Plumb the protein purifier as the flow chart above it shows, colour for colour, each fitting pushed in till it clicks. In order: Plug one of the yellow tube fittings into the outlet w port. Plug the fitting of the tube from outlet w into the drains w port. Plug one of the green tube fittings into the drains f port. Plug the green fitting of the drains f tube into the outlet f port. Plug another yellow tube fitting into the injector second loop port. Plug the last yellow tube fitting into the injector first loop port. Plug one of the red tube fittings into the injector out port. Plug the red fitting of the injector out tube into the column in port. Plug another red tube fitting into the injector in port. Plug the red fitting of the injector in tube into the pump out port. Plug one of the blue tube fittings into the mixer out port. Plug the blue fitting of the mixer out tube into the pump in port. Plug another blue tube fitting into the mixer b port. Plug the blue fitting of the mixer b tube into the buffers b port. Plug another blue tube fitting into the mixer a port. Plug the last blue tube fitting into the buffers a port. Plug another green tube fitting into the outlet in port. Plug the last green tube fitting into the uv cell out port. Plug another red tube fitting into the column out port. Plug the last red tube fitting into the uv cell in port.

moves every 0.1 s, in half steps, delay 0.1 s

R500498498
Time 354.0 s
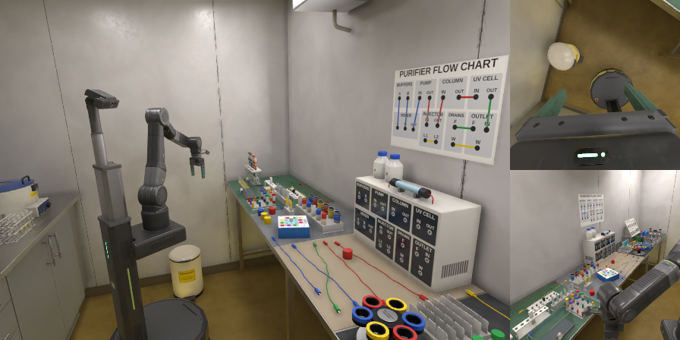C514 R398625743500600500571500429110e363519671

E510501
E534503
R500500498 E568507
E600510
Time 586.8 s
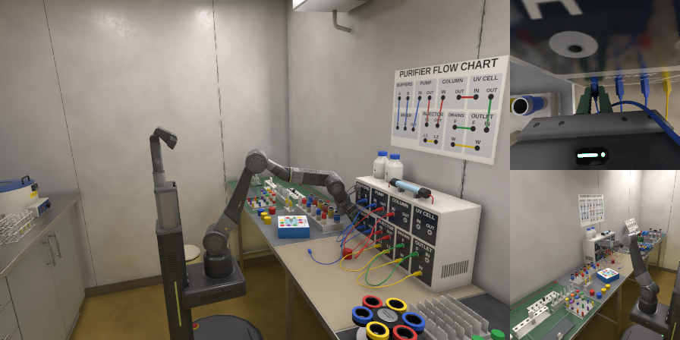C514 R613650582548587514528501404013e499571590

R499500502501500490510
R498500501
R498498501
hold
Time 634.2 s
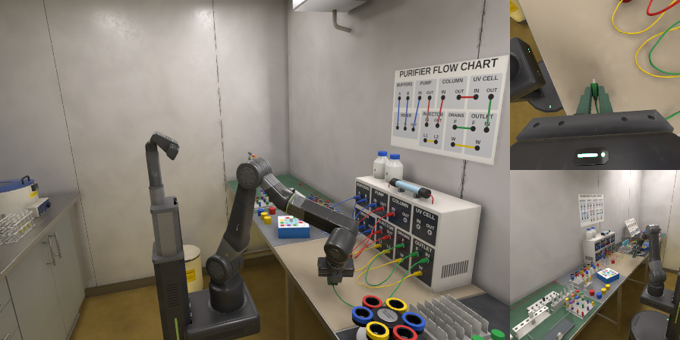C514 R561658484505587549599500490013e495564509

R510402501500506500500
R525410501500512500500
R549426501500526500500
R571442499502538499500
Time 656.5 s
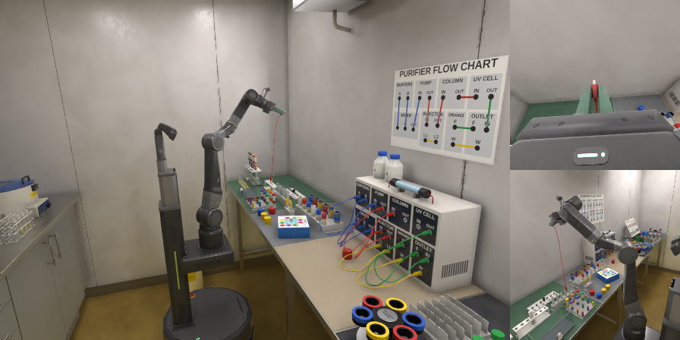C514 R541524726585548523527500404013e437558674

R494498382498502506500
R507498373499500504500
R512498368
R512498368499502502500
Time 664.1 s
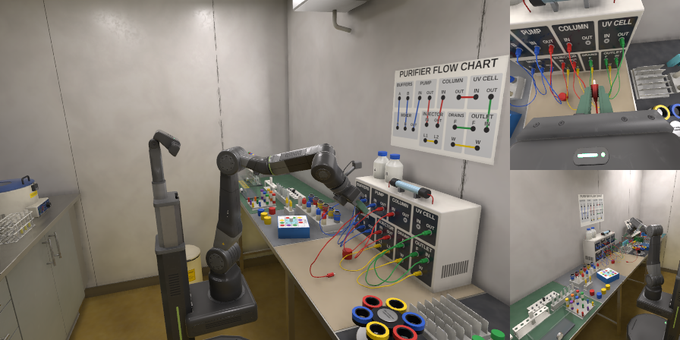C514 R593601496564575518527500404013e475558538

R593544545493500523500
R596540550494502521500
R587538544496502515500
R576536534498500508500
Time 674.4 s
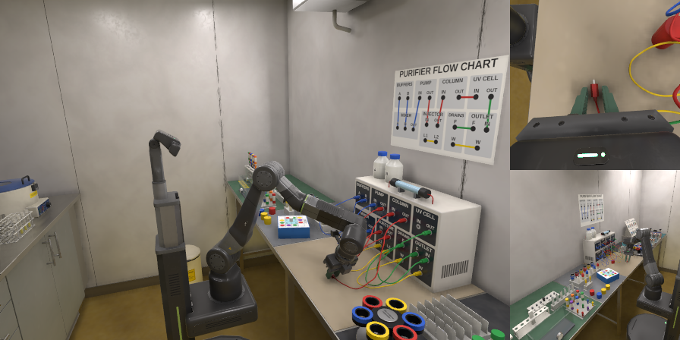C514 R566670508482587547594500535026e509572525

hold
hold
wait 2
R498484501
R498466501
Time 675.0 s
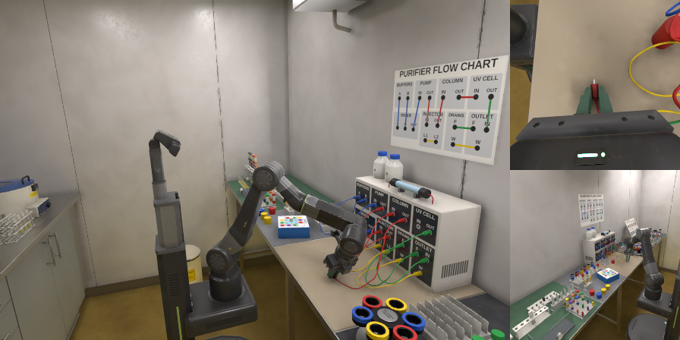C514 R566669508483587547594500535013e509572525

R498440501
R498420501
R498402501
R498396501500502500500
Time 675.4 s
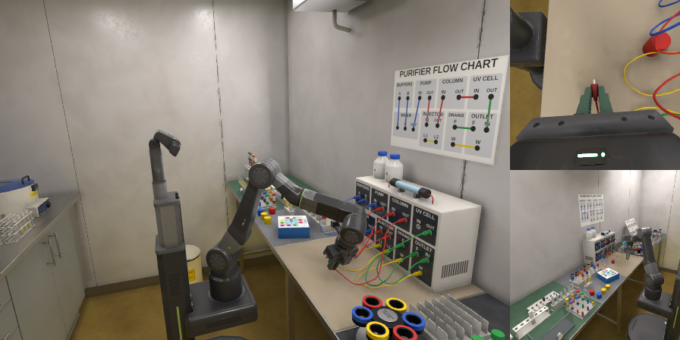C514 R566658508483587547594500535013e505569527

R504400499500508500500
R512412495500516500500
R524430490502530501500
R534448485502542501500
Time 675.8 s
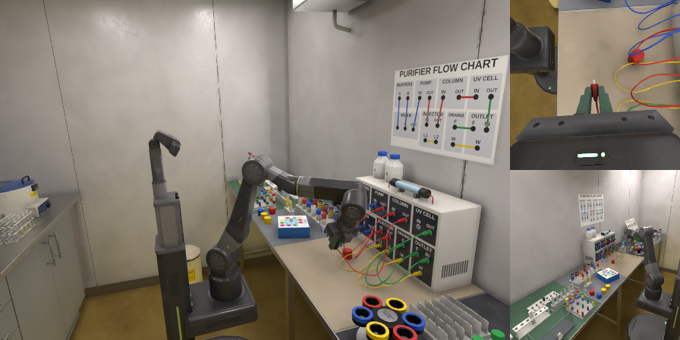C514 R568637507486587547596500529013e499566529

R543460479500550500500
R550468479500556500500
R552472479501560498500
R552472477499560498500
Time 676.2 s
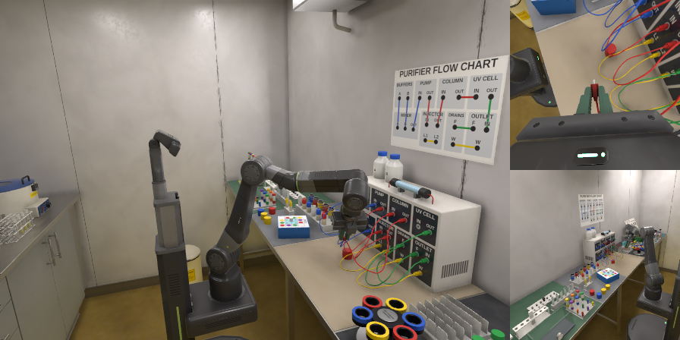C514 R578627502506587550599500488013e498566527

R556470479498560499500
R563470483500560500500
R571470485500560500500
R575470484500560500500
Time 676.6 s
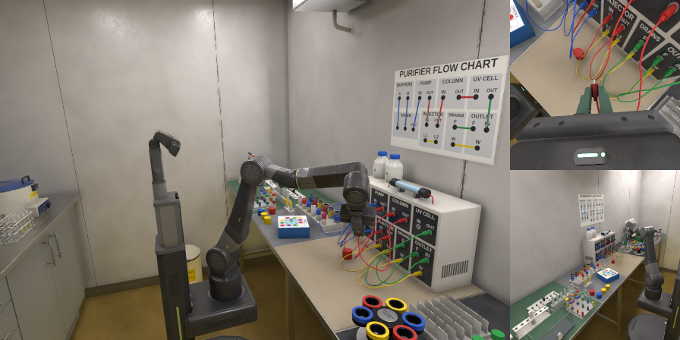C514 R590622498524587543587500451013e499566527

R579472485501560498500
R582472488499558498500
R582474488498556499500
R580480490500554500500
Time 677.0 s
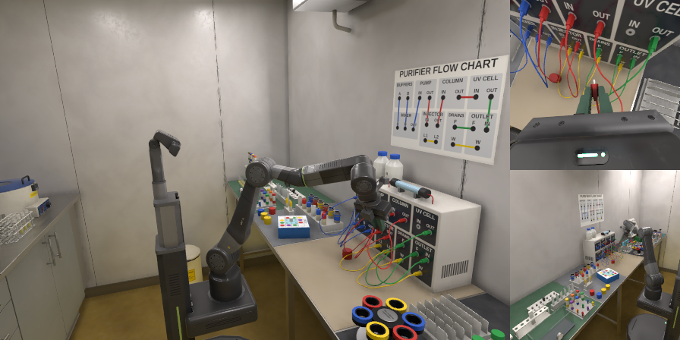C514 R607616495540587529558500419013e504568527

R573494494501544498500
R562506501501530498500
R546512505501516498500
R532514505498508499500
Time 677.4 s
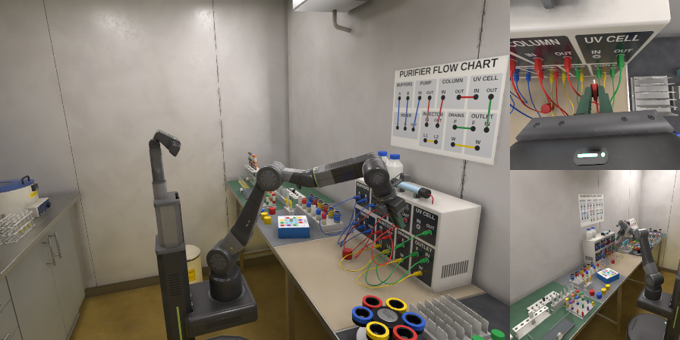C514 R623615494547587515530500404013e513573528

R515510506
R505504504
R499498502
hold
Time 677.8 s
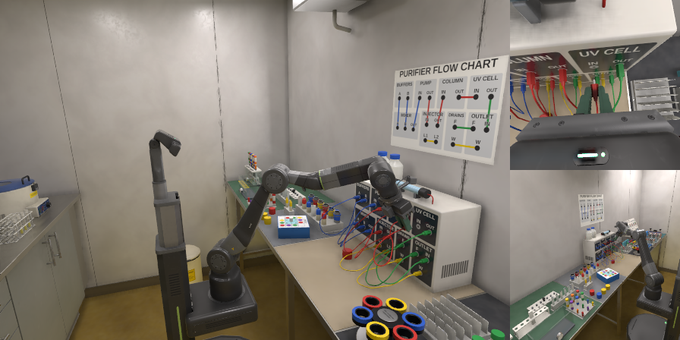C514 R628617494548587512526499403013e517576529

R498498501
hold
hold
hold
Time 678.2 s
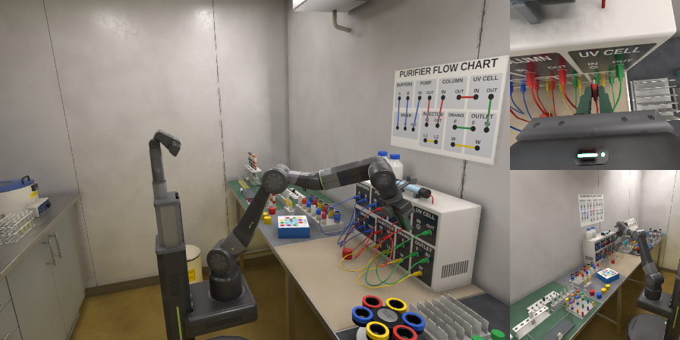C514 R628617494548587512526499403013e517576529

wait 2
R507498504
R515500504502502501500
R521502506
R519500507
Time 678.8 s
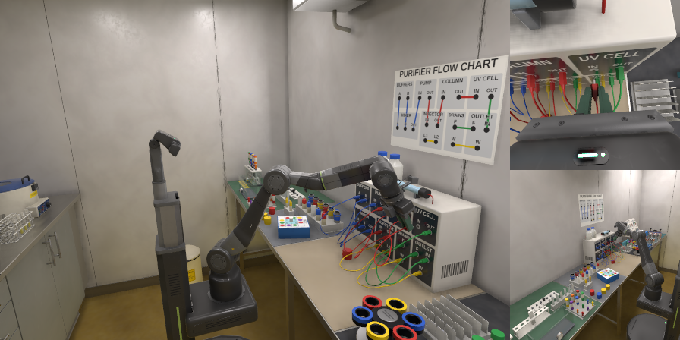C514 R631617495548587513525500403013e521578528

R516496509
R515496506
R513498504501500498500
R511498505
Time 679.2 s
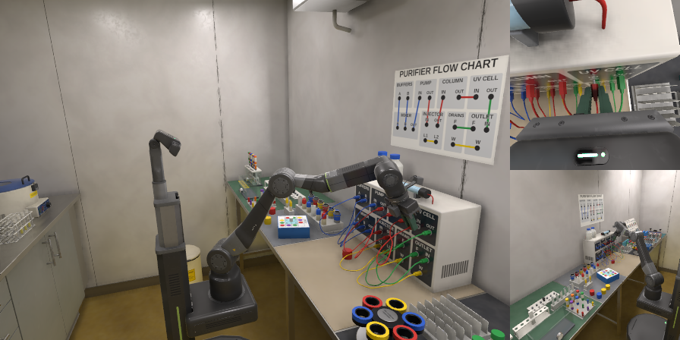C514 R635617496547587513525500403013e524581528

R513498506501500496500
R517500507
R521500508
R524500509500500494500
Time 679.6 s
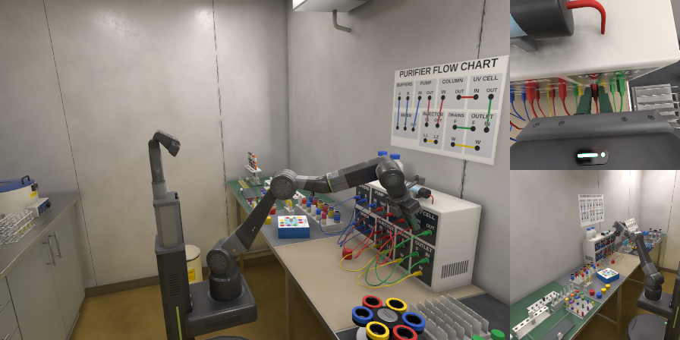C514 R636617496547587513525501403013e526582528

R529500508
R525500507
hold
R527500508500500492500
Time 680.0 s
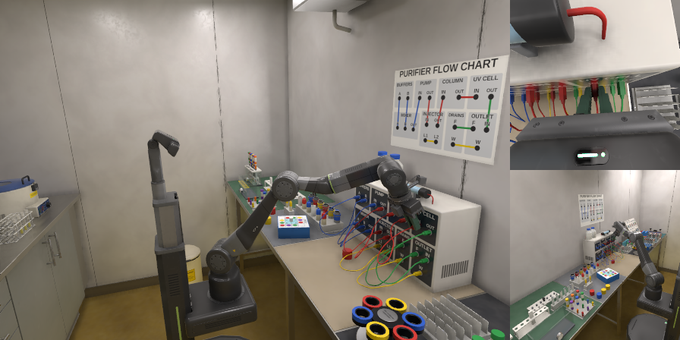C514 R637617496547587513525501403013e527584528

hold
hold
R511500505
R499502502500500492510
R498500501
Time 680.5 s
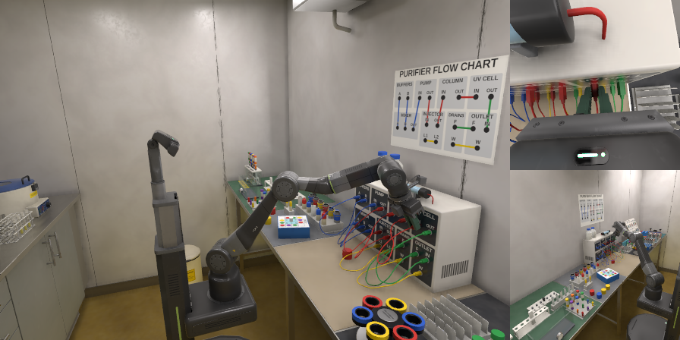C514 R637617496547587513526501403013e526583528

hold
R499500504
hold
hold
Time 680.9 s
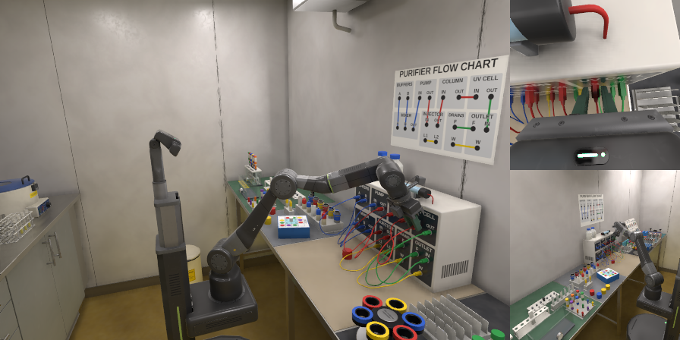C514 R637618497549586513526500403023e525581528

hold
hold
hold
R490488499
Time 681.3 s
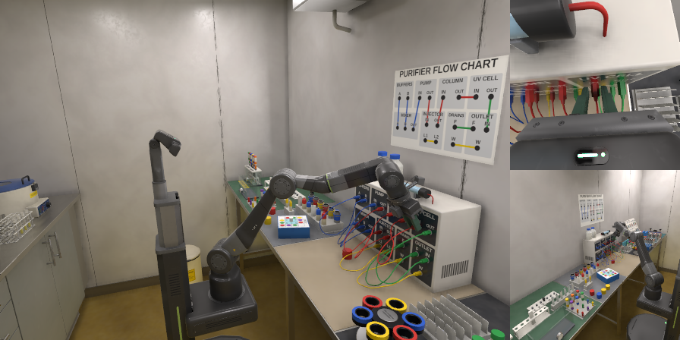C514 R637618496550586513526500403023e524581528

R480476496
R460462495
R439454495
R413454498
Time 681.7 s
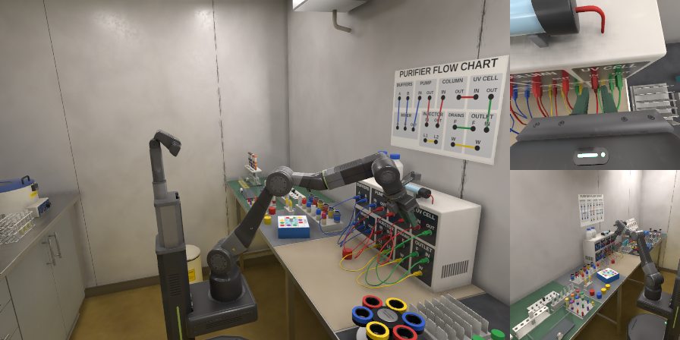C514 R631612495550586513526500403023e520578528

R396462501499500502540
R382474506499500504540
R374484510498500506540
R374488512498500506540
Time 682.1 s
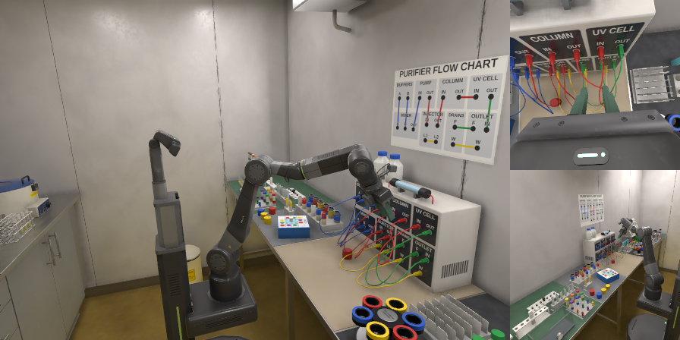C514 R608606495549586513526500403038e501567532

R380490511499500504540
R398492508499500504540
R419492506499500504522
R451496505
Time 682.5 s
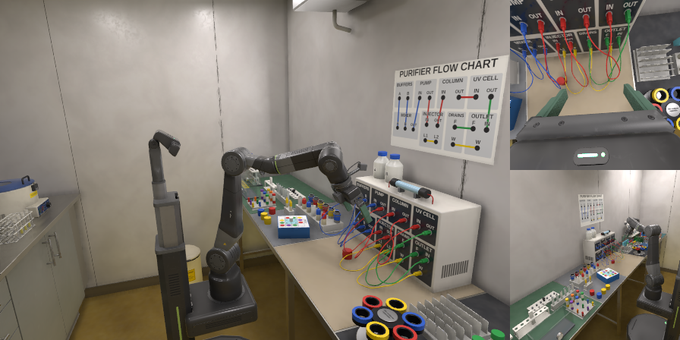C514 R585604497547588512525500403110e480559538

R476498504
hold
R498498501
R498498501
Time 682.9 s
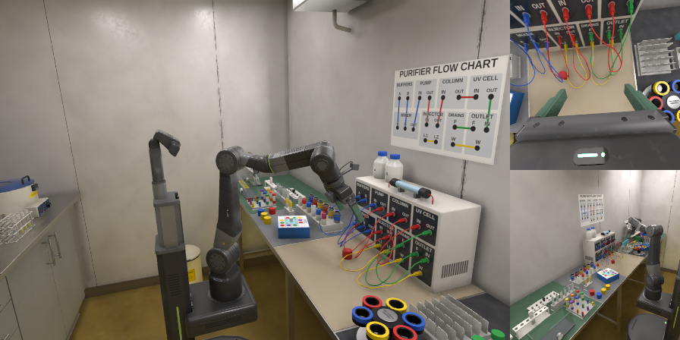C514 R580604497546588512526500403110e474558540

hold
hold
hold
hold
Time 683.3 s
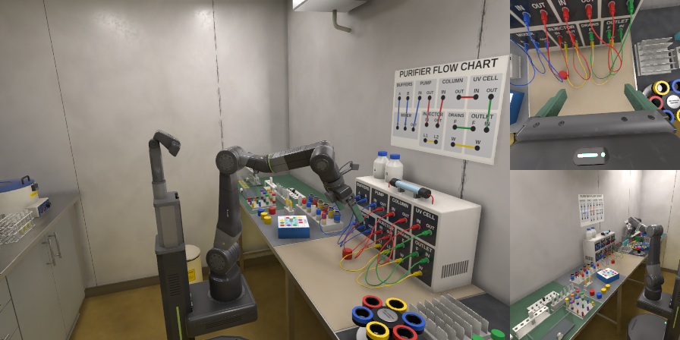C514 R580603497546588512526500403110e474558540

hold
R499500502
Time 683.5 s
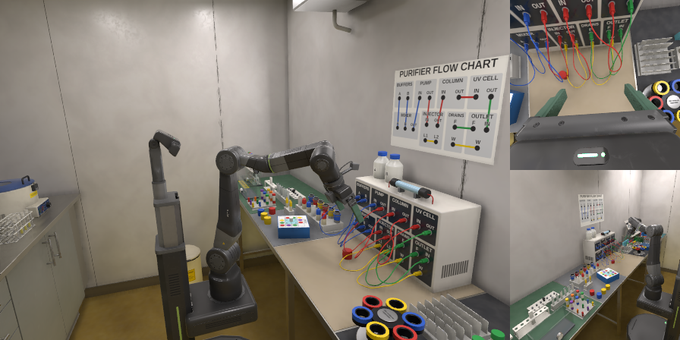C514 R580603497546588512526500403110e474558540

hold
R499500502
hold
hold
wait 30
done
